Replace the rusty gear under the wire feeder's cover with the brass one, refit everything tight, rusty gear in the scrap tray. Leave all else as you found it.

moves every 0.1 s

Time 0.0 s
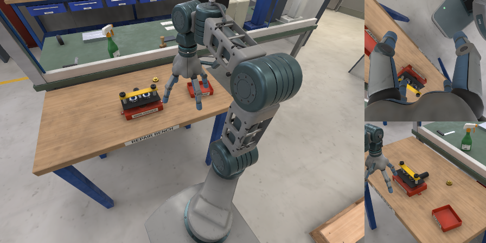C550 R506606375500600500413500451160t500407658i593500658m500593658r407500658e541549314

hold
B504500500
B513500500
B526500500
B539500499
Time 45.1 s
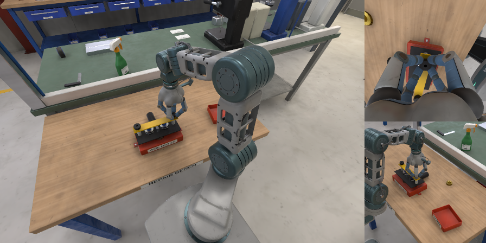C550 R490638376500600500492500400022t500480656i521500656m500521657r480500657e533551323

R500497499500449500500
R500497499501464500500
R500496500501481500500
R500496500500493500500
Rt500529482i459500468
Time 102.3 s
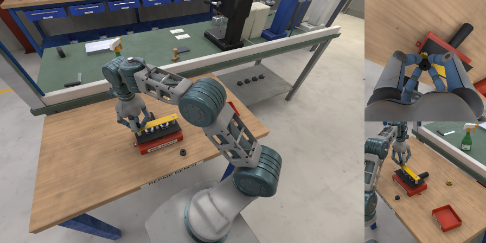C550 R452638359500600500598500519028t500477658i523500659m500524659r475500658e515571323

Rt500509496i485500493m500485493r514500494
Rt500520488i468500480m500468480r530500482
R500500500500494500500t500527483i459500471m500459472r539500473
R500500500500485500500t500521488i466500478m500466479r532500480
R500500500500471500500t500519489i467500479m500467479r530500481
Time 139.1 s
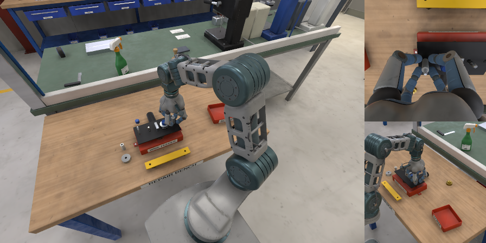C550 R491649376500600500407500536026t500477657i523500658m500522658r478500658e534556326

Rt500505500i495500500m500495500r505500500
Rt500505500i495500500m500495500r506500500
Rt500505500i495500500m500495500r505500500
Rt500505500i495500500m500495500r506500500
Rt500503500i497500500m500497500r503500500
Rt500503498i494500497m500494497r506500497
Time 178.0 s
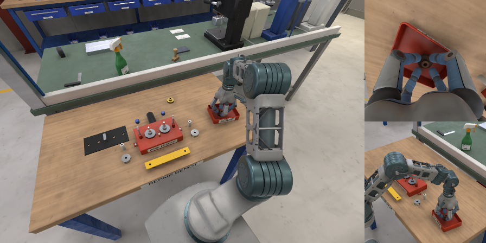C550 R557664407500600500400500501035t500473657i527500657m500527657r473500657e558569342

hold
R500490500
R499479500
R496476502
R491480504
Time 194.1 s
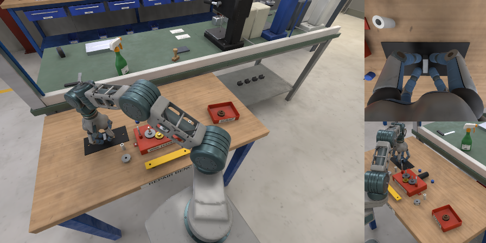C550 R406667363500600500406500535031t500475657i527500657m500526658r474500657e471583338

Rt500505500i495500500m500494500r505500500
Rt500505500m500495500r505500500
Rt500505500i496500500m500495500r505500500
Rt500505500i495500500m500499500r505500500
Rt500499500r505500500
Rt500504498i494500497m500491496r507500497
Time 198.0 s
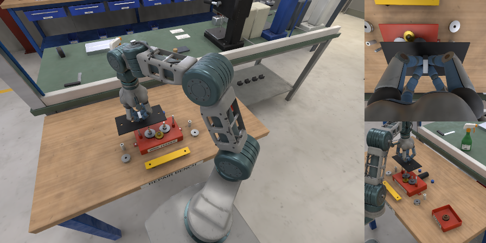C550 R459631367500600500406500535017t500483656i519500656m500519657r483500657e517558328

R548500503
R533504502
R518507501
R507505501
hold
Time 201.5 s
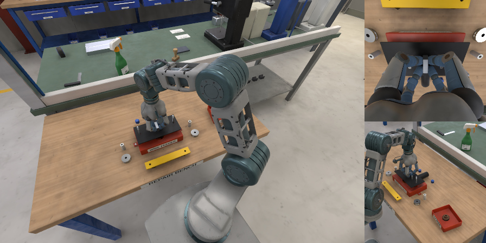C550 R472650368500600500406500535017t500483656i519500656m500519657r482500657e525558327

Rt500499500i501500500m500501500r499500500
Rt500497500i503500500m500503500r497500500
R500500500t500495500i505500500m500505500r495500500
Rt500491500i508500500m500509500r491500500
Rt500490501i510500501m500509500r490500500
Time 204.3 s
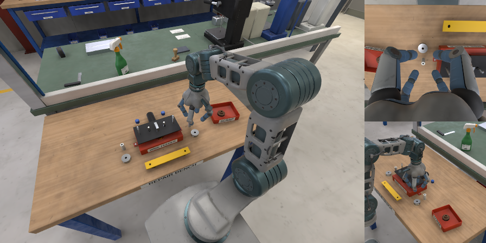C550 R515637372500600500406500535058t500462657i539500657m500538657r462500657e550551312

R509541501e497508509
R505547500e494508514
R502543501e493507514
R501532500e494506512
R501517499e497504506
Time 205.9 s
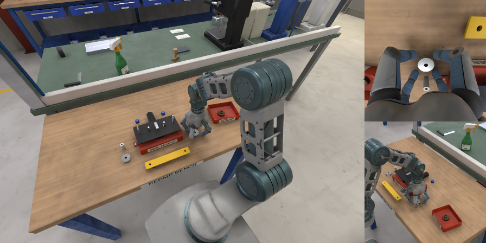C550 R518668372500600500406500535058t500462657i539500657m500538657r462500657e545557323

Rt500505500i495500500m500495500r505500500
hold
Rt500505500m500495500
Rt500505500i495500500m500495500r505500500
Rt500505500i495500500m500495500r504500500
Rt500505500i495500500m500495500r504500500
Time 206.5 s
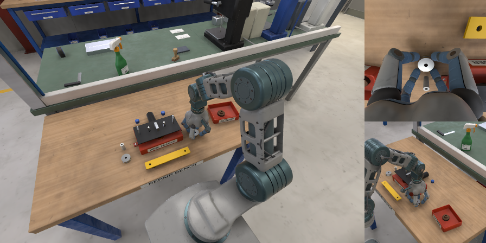C550 R518668372500600500406500535043t500469657i532500657m500531657r469500657e545557323

Rt500505500i495500500m500495500r504500500
Rt500505500i495500500m500495500r504500500
Rt500502500i501500500m500501500r504500500
Rt500499500i501500500m500501500r505500500
Rt500504498i494500497m500493497r504500498
Rt500510496i484500494m500484494r511500495
Rt500512495i480500492m500481492r514500493
Ri482500493m500483493
Rr514500494
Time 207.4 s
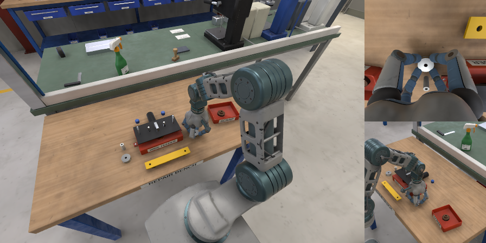C550 R518668372500600500406500535034t500474657i528500657m500528657r474500657e545557323

hold
hold
R500489500
R500476500
R499460500
R498450500t500511495i482500492m501482492r515500493
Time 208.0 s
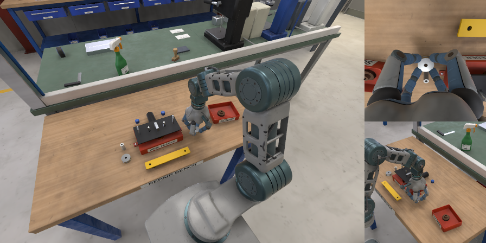C550 R518658372500600500406500535034t500474657i528500657m500528657r474500657e547555318

R496446500t500513495i480500491m501480491r517500492
R494448500t500514494i477500490m501477490r520500491
R491458500t500515494i476500489m501476489r521500490
R488469500m501477489
R480482500m501477489
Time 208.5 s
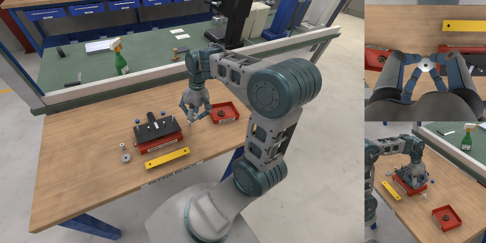C550 R514634372500600500406500535034t500475657i527500657m500527657r474500657e550551312

R471492500
R459498500
R450501500
R450503500e475508518
R456505500
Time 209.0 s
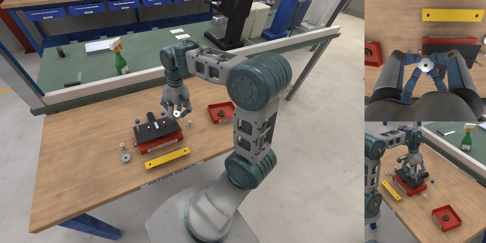C550 R493633372501600500406501535034t500475657i527500657m500527657r474500657e540553319

R466508499
R474513499
R484516500
R493516500
R497511500
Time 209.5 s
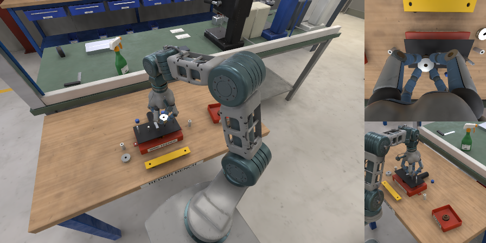C550 R481639372500600500407501535034t500475657i527500657m500527657r474500657e531555325

Rm501477489r520499490
Ri476499489m501477489r520499490
Ri476499489m501477489r520499490
Ri477499489m501477489r521499490
R501501500i477499489m502477489r521499490
R501503500i476499489m502477489r520499490
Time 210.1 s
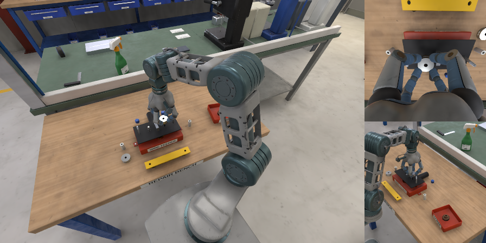C550 R480641372500600500406500535034t500475657i527500657m500527657r474500657e531555325

R501506500i476499489m502477489r520499490
R500507500i476499489m502477489r520499490
R500505500i476499489m502477489r520499490
Ri476499488m502477489r520499490
Ri476499488m502477489r520499490
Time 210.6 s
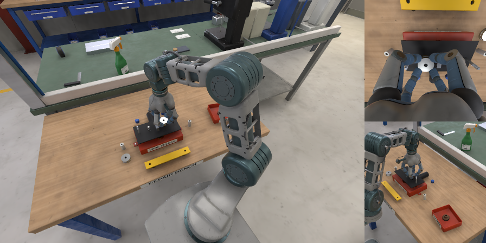C550 R480643372500600500406500535034t500475657i527500657m500527657r474500657e531555325

Ri476499488m502477489r520499490
R500501500i476499488m502477489r520499490
R500507500i476499488m502477489r520499490
R500513500i476499488m502477489r520499490
R500513500i476499488m502477489r520499490
R501511500t500511495i482499492m502482492r516499493
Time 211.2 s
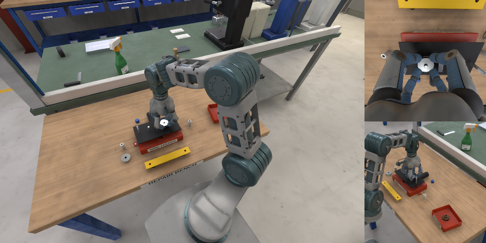C550 R480648372500600500406500535034t500475657i527500657m500527657r474500657e530556326

Rt500504499i494500498m501494498r505500498
R500502500t500499500i501500500m500501500r499500500
Rt500497500i503500500m500503500r497500500
Rt500495500i505500500m500505500r495500500
Rt500484500i515500500m500515500r484500500
Ri513500500m500517500r486500501
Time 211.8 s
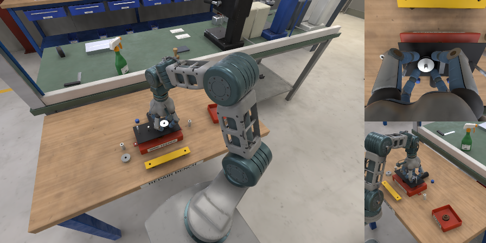C550 R480649372500600500406500535046t500468657i534500658m500533657r468500657e529556326

Rt500490500i509500500m500517499r490500500
Rm500512499
Rm500500499r499500500
Rm500495500
Rm500493501
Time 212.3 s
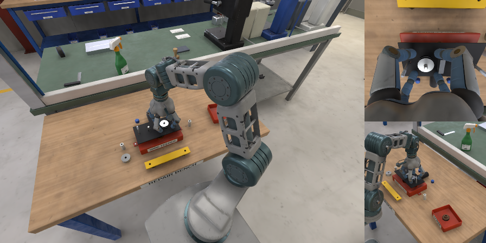C550 R480649372500600500406500535069t500458657i542500658m500545657r458500657e529556326

hold
hold
hold
R500488500
R500476501
R500470504
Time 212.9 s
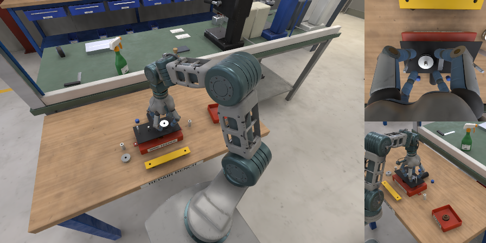C550 R480645372500600500407500536065t500458657i542500658m500542658r458500657e530555325

R499471508
R497477515
R496485521t500506500i493500500m500493500r506500500
R494493532t500512500i487500500m500487500r512500500e487510521
R492498542t500512500i487500500m500487500r512500500e483517529
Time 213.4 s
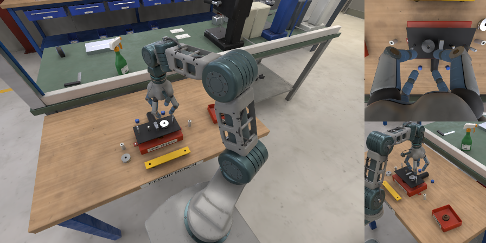C550 R479634382500600500406500535055t500463658i537500658m500537658r463500658e528557330

R492501547t500502499i496500499m500496499r504500499e480517533
R492502547t500507497i489500496m500489496r511500496e480516532
R492504538t500503500i496500499m500496499r503500499
R495508526t500509498i488500496m500488496r511500496
R497517517t500511496i484500493m500484493r516500494
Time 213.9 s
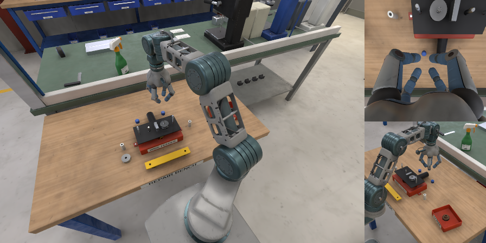C550 R475636402500600499406501535033t500473656i525500656m500525656r474500655e518565346

R498528513t500499501i503500502m500503502r498500502
R498539510t500500501i500500501m500500501r499500501
R499544506t500493504i511500505m500512505r490500505
R500540503
R500531501m500506502r495500502e498511505
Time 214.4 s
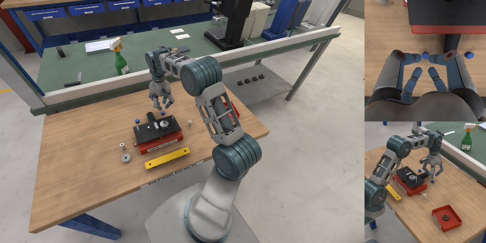C550 R474656407500600499406501535033t500473657i525500656m500525656r474500657e515572351

R499517500e500509502
hold
R500500500
hold
hold
hold
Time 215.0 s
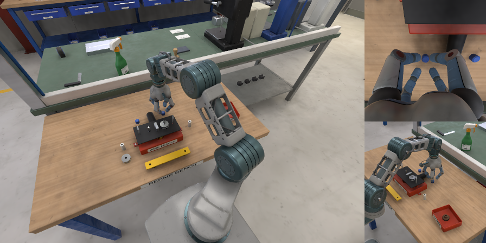C550 R474660407500600500406500535037t500472658i528500657m500528657r472500657e515574352

hold
R500509500
R500517500
R500518500
R500514500
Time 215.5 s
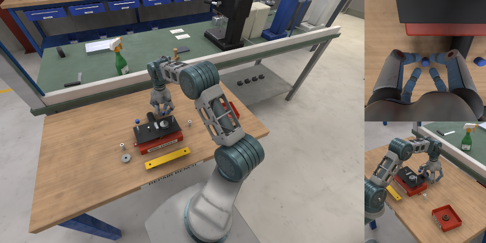C550 R474666407500600500406500535037t500472658i528500657m500528657r472500657e514576353

R500508500
hold
hold
Rt500506499i496500500m500496500r505500500
hold
Rt500505500i496500500m500496500
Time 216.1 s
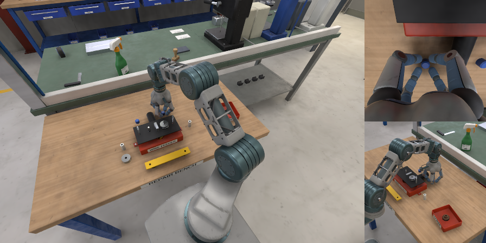C550 R474668407500600500406500535030t500476657i525500657m500525657r475500657e514577353

Rt500504500i496500500m500495500r505500500
Rt500504500i496500500r505500500
Rt500505500i496500500m500495500
Rt500504500i496500500m500495500r505500500
Rt500502500i496500500m500495500r505500500
Rt500499500i498500500m500501500r501500500
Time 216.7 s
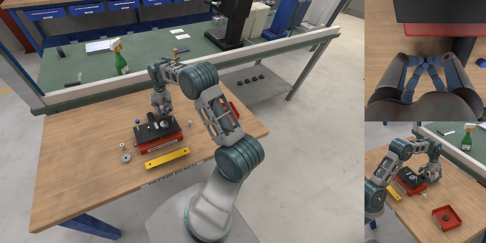C550 R474668407500600500406500535019t500482658i520500658m500520658r481500658e514577353

Rt500508496i489500494m500488494r511500494
Rt500516491i477500487m500476486r523500486
Rt500522487i469500480m500467479r531500479
Rm500469480
Rt500520489
Rr529500481
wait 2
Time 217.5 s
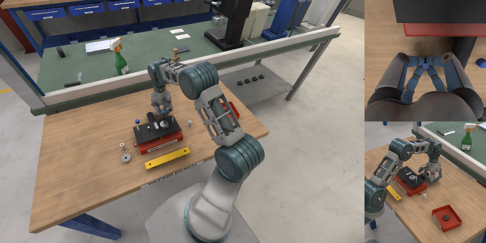C550 R474668407500600500406500535015t500484656i518500657m500518657r483500657e514577353

R500490500
R500478500
R500463499
R500455497
R500455494
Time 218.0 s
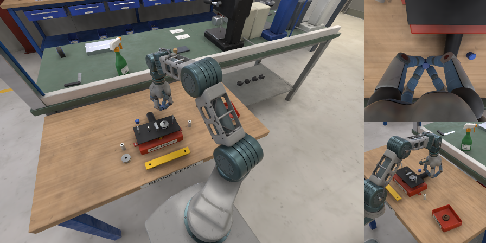C550 R474654407500600500406500535015t500484656i518500657m500518657r483500657e516571350

R501461492
R502470490
R503478485
R504488478
R505495471
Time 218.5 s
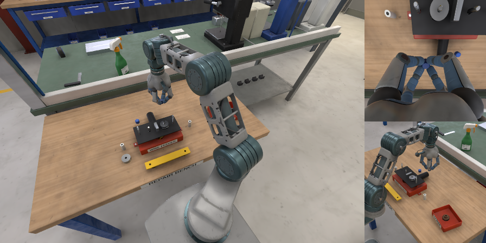C550 R475639400500600500406500535015t500484656i518500657m500518657r483500657e520564343

R506499460e517490473
R507499452
R509499449
R507501453
R505505467
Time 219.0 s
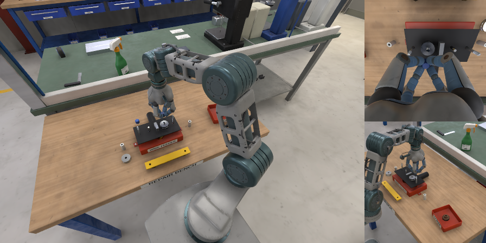C550 R479639376500600501407500535015t500484656i518500657m500518657r483500657e530557327

R503508483
R501507494
hold
hold
hold
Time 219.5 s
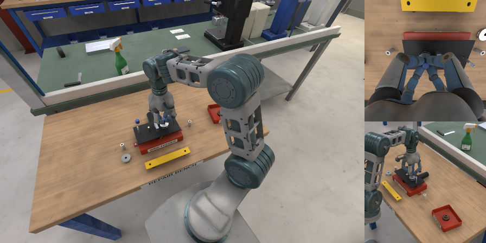C550 R480641371500600500406500535015t500484656i518500657m500518657r483500657e531556324

R500501501
R500503502
R500506501
R500509500t500519489m500469479
hold
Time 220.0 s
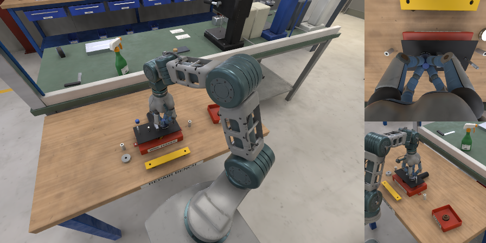C550 R480644372500600500406500535015t500484656i518500657m500518657r483500657e530557325

hold
hold
R500504500t500522487i466500476m500464475r534500476
R500509500t500527483i460500468m500459467r540500469
R500511500t500527482i459500467m500458466r541500467
R500511501m500458466
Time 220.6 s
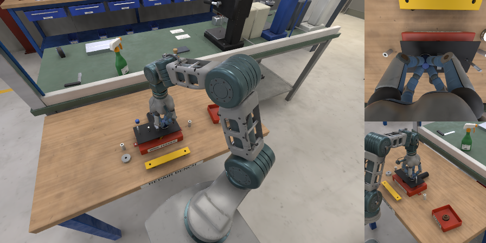C550 R480646372500600500406500535015t500484656i517500656m500518657r483500656e530557326

R500515501
R500518501t500528481r541500467
R500518501
R500518501
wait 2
R500514501
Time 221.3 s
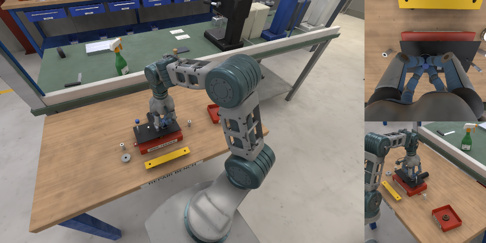C550 R480646372499600501406499535014t500484656i517500656m500517656r484500656e530557326

R500509501
R500506501
R500503501
R500501501
R500500501
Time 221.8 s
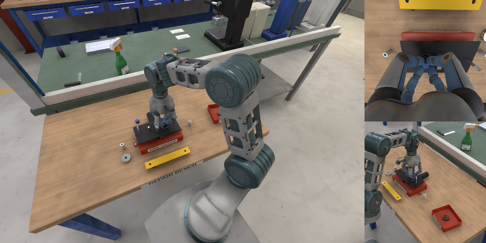C550 R480646372500600500406500535014t500484656i517500656m500518656r484500656e530557326

R500499501
R500498501
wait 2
R500499501
R500501501t500522487i467500478m500467477r533500477
Rt500508496i488500494m500488494r512500494
Rt500499500i501500500m500501500r499500500
Rt500497500i503500500m500503500r497500500
Rt500495500i505500500m500505500r495500500
Rt500492500i507500500m500507500r492500500
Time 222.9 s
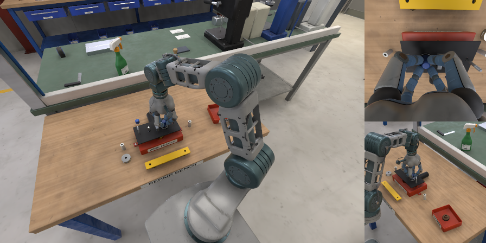C550 R480646372500600500406500535023t500480656i522500657m500522657r480500657e530557326

Rt500492501i508500501m500507501r492500501
Rt500495501i505500501m500504501
hold
Rr499500500
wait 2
R500489500
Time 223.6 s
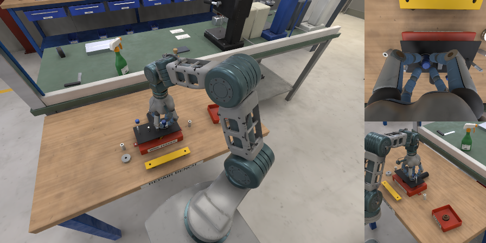C550 R480646372500600500406500535035t500473657i528500658m500527658r473500657e530557326

R501478500
R506476502
R514480506
R525488511
R533496515i499500500m500499500
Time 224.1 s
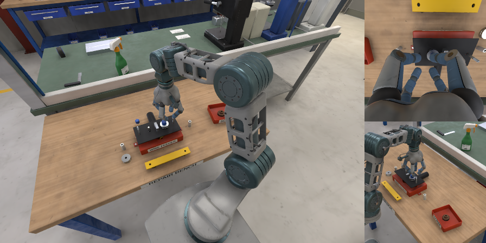C550 R488636375500600500406500535035t500473657i528500658m500527658r473500657e535555324

R536503516t500505498i491500497m500491497r508500497
R536507515t500500501i499500499m500498499r501500500
R532511513t500507497i489500495m500489495r511500496
R528513512t500498501i502500501m500502501r498500501
R523517511t500499501m500503502e508506502
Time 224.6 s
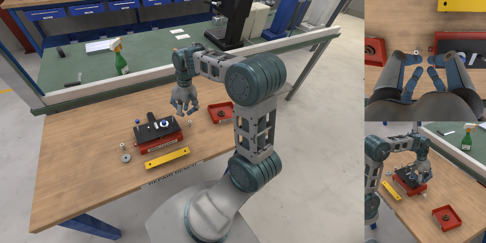C550 R504640382500600500406500535023t500478656i520500655m500519655r480500655e541555324

R519520509t500497502
R515524506
R511528505r499500501
R507528503m500501500
R504524501
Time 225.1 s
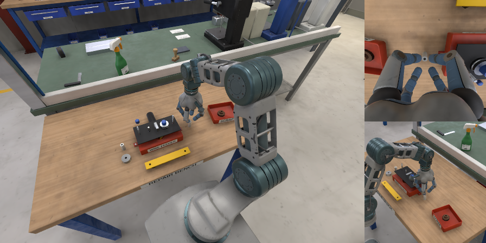C550 R511655385500600499406500535031t500475658i525500657m500525658r475500657e542558328

R501514500
R500505500
hold
hold
hold
R500506500
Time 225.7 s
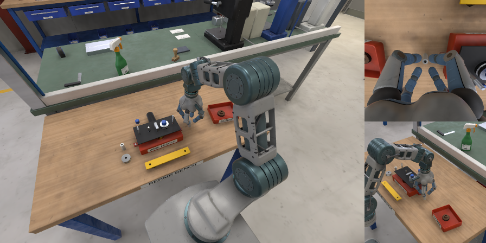C550 R511657386500600500406500535032t500475658i525500657m500525658r475500657e542559329

R500513500
R500517500
R500517500
R500515500
R500511500
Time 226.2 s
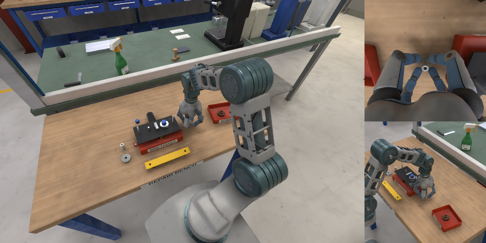C550 R511666386500600500406500535032t500475658i525500657m500525658r475500657e540561332

R500506500
hold
hold
Rt500505500i496500501m500495500r505500500
hold
Rt500505500i496500500m500495500r505500500
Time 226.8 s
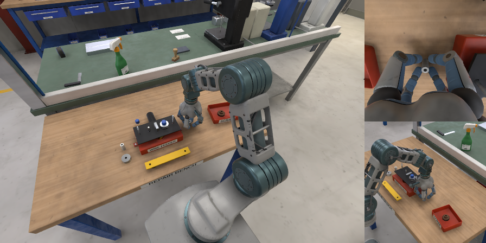C550 R511667386500600500406500535025t500478658i522500658m500522658r478500658e540562332

Rt500506500i494500500m500495500r505500500
Rt500505500i494500500m500495500r505500500
Rt500506500m500495500r505500500
Rt500506500i494500500m500495500r505500500
Rt500501499i498500499m500498499r502500499
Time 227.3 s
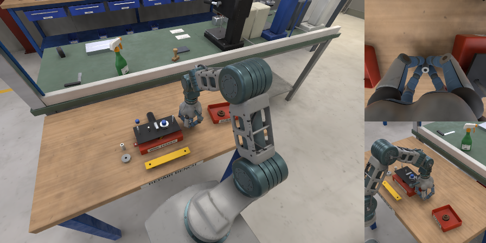C550 R511666386500600500406500535014t500485658i516500658m500517658r483500658e540562332

Rt500504497i492500496m500492496r507500496
Rt500508495i487500493m500486493r513500493
Rt500511494i484500491m500484491r516500491
Rt500510495r515500492
hold
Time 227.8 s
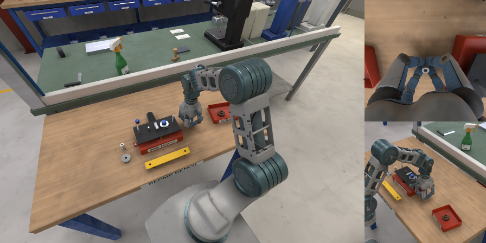C550 R511667386500600500406500535011t500486657i515500657m500516658r484500657e540562332

hold
R500489500i486500492
R500477500
R500462500
R499452500
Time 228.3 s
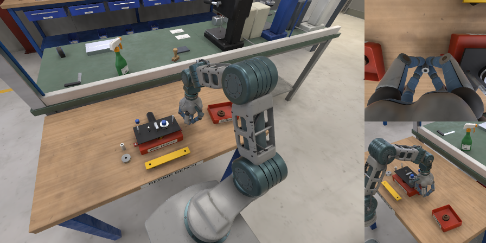C550 R511657385500600500406500535011t500486657i515500657m500516657r484500657e541559329

R497447499
R495448498
R493456497
R490467496
R482481493
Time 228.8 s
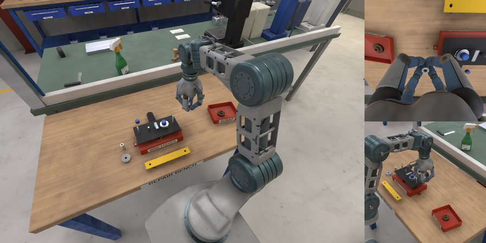C550 R508633384500600500406500535011t500486657i515500657m500516657r484500657e543554323

R474492489e492503500
R464498485
R461501482
R470505487
R484509493
